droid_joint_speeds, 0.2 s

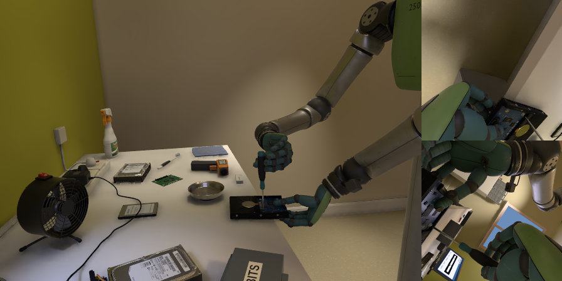R joints 21 24 -36 82 -60 42 3, 575 -17 137, 83 55 -9, -55 83 2, 13, tips 14 30 126, 21 58 124, 4 58 123, -12 66 122, -27 70 109. L joints 63 15 -126 87 -9 -52 -80, 527 -25 4, 84 -54 -6, -4 -18 98, 10, tips 16 -30 126, 23 -57 124, 5 -54 121, -12 -53 120, -28 -62 109. Camera 878 607 373, -25 -94 -24, -96 27 -4

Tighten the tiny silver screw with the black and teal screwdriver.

[0.42, -0.05, -0.08, -0.61, 0.25, 0.98, -0.19, 1.00, 0.000, 0.000, 0.000, 0.000, 0.000, 0.000, 0.000, 0.000, 0.000, 0.000, 0.000, 0.000, 0.000, 0.000, 0.000, 0.00, 0.00, 0.00, 0.00, 0.00, 0.00, 0.00, 1.00, 0.000, 0.000, 0.000, 0.000, 0.000, 0.000, 0.000, 0.000, 0.000, 0.000, 0.000, 0.000, 0.000, 0.000, 0.000]
